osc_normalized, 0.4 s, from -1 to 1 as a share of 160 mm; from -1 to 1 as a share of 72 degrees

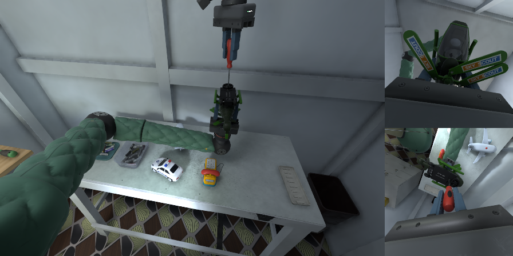R 669 -15 559, 0 -7 -100, 75 66 -5, 22. L 651 -29 395, 0 0 100, -1 100 0, 57. Base. Head 9 39. Camera 149 15 690, 76 13 -64, 16 -99 0

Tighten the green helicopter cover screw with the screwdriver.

[-0.005, 0.011, 0.068, -0.001, 0.007, 0.074, 1.00, -0.001, 0.005, 0.001, 0.000, 0.000, 0.000, 0.14, 0.000, 0.000, 0.000, 0.000, 0.000]
